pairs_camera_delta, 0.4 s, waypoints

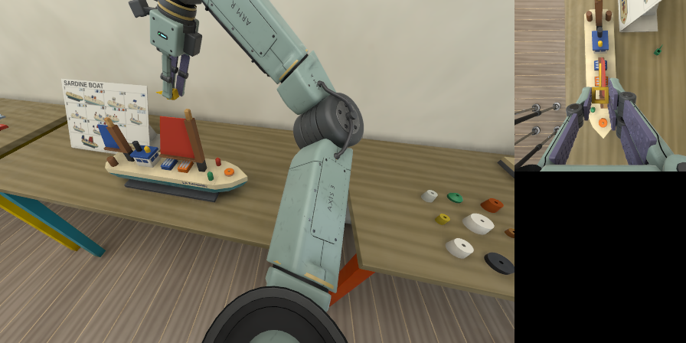R -206 -201 443, -40 58 71, 24 -68 69, 21. Base. Head 12 44. Camera 1333, 0 -72 -70

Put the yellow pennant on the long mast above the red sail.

position x=+45 y=+8 z=+12 rotation rx=-0.4 ry=-1.5 rz=-1.9 grip=-20 | base forward=+0 left=+0 turn_left=+0.0
